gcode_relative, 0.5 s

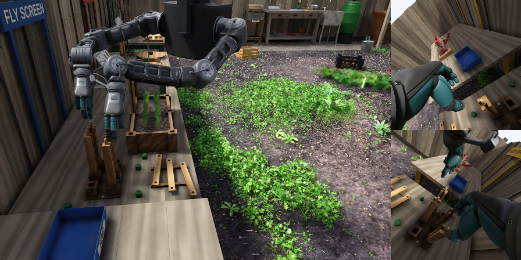R 667 -76 1017, 1 -1 -100, 75 66 0, 50, tips 15 14 124, 24 80 126, 6 79 125, -10 40 66. L 729 127 1017, 1 0 -100, -77 -64 -1, 50, tips 15 -14 124, 23 -79 126, 7 -79 125, -10 -40 66. Base. Camera 1301 806 1481, -75 -46 -47, -53 85 2

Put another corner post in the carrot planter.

T1 G91 G1 X-1.5 Y-5.1 Z-65.2 A0.1 B-0.1 C-1.2 S35.4
T1 M100 (thumb) 0.0 7.0 0.0
T1 M100 (index) 0.0 -11.2 0.0
T1 M100 (middle) 0.0 -8.5 0.0
T2 G91 G1 X0.0 Y0.0 Z0.0 A0.0 B0.0 C0.0 S50.4
